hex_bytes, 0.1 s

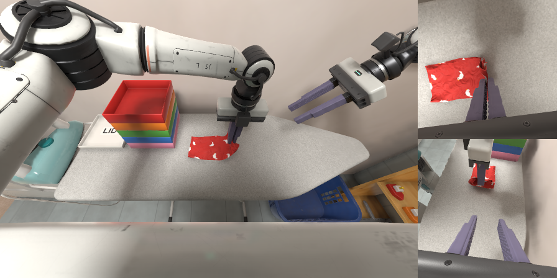R 275 312 319, -65 76 0, -1 0 100, 44. L 81 405 283, -4 100 1, 100 4 0, 4. Base. Head 0 55. Camera 1342, 0 82 57, 100 0 0

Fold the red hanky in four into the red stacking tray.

8168127FD800800800A7D80779878E7E57FD801FFF800800800800800
